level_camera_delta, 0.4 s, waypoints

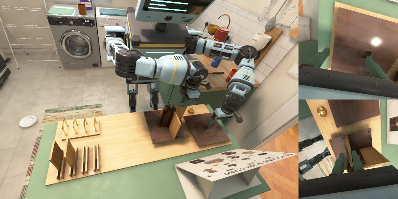R 259 533 537, 0 100 0, 22 0 -98, 22. L 518 677 534, 0 100 0, -97 0 -25, 104. Base. Camera 749, 9 70 71, 99 -13 0

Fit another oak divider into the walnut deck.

R447470473500532500506 L500500500
